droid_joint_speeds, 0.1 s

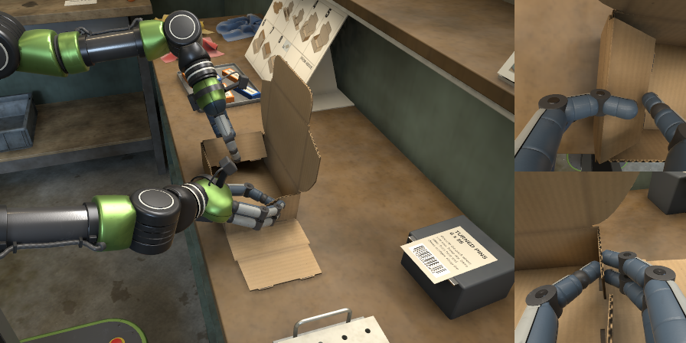R joints -10 -15 86 89 -31 5, 535 -108 45, 93 0 -37, 0 -100 1, 0, tips 0 -6 144, 12 9 147, -12 9 147. L joints -5 -2 97 43 -78 86, 508 105 54, 28 -6 -96, 0 -100 7, 35, tips 0 55 147, 12 19 112, -12 -15 150. Torso joints 757. Base. Camera 343 -656 554, 23 77 -60, 96 -29 0

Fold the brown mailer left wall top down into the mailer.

[0.00, 0.00, 0.00, 0.00, 0.00, 0.00, 1.00, 0.000, 0.000, 0.000, 0.000, 0.000, 0.000, 0.000, 0.000, 0.000, -0.43, 0.02, 0.06, -0.85, 0.19, 0.55, 0.74, 0.000, 0.000, 0.000, 0.000, 0.000, 0.000, 0.000, 0.000, 0.000, 0.000, 0.000, 0.000, 0.00]
